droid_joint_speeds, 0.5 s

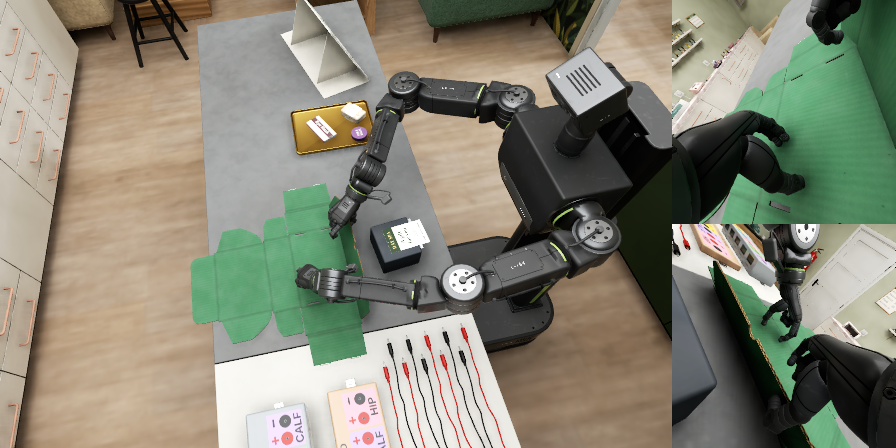R joints 80 39 -88 100 53 -46 40, 585 -60 53, 16 11 -98, 81 55 19, 29, tips 14 11 91, 13 68 91, 5 37 62, -9 33 55, -18 32 50. L joints 83 11 -93 35 112 -51 -40, 694 63 15, 1 0 -100, -58 82 0, 48, tips 12 -10 105, 20 -70 106, 6 -71 105, -8 -33 56, -18 -33 50. Torso joints 610. Base. Camera 680 547 1156, -6 -50 -86, -98 20 -4

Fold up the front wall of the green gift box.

[0.01, -0.35, 0.00, -0.57, 0.01, -0.12, 0.12, 0.68, -0.005, 0.003, -0.001, 0.000, 0.000, 0.000, 0.000, 0.000, 0.000, 0.000, 0.000, 0.000, 0.000, 0.000, 0.000, 0.00, -0.01, 0.00, -0.03, 0.00, -0.01, -0.02, 0.39, 0.003, 0.000, -0.001, 0.000, 0.000, 0.000, 0.001, 0.002, 0.000, 0.000, 0.000, 0.000, 0.000, 0.000, 0.000, 0.001, 0.000, 0.000, 0.000]
